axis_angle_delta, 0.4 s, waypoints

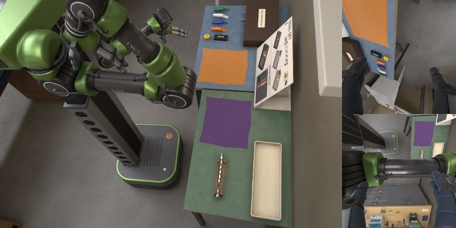R 240 -241 1625, 0 0 -100, 100 0 0, 126, tips 0 -75 146, 12 74 147, -12 74 147. L 282 427 1031, 33 34 -88, -94 6 -33, 126, tips 0 75 145, 12 -74 147, -12 -74 147. Base. Camera 609 -695 2207, -21 45 -87, 98 12 -17

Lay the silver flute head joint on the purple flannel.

right position: -0.6 0.2 0.2; rotation: -0.34 -0.94 0.00 0.2
left position: -0.4 0.1 0.1; rotation: -0.34 -0.94 0.04 0.2
base: 3.4 -1.4 3.1
